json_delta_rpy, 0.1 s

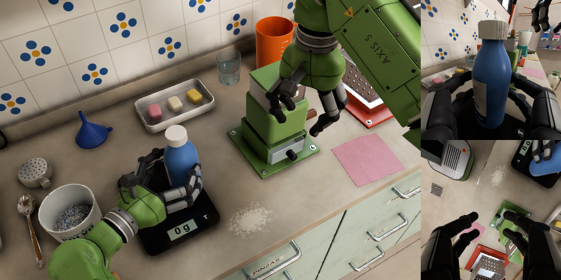R 619 -141 241, 0 0 -100, 88 47 0, 44, tips 18 -30 146, 18 30 146, -18 30 147, -18 -30 146. L 714 67 127, 45 -89 -10, -89 -46 1, 58, tips 18 38 146, 18 -37 147, -18 -36 146, -18 37 146. Camera 292 177 694, 60 -26 -75, -46 -88 -7

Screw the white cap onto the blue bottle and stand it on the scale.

{"right": {"position": {"x": -0.2, "y": -0.4, "z": 0.6}}, "left": {"position": {"x": 7.9, "y": 11.7, "z": -4.6}, "rotation": {"roll": 0.5, "pitch": 0.1, "yaw": 0.9}, "grip": 0.34}}
